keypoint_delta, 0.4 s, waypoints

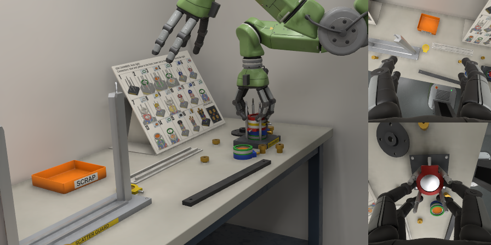R 193 386 1636, 0 100 0, 83 0 -55, 51, tips 18 -32 146, 18 35 147, -18 22 145, -18 -22 145. L -21 130 1253, -43 88 19, 40 0 91, 126, tips 18 74 147, 18 -74 147, -18 -74 147, -18 74 147. Base. Camera 478, -1 23 97, 100 5 0

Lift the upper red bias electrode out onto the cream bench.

R501437500511501493488501508t500509498i500488498m500499500r500501500 L500500500t500500500r500500500 B500500500
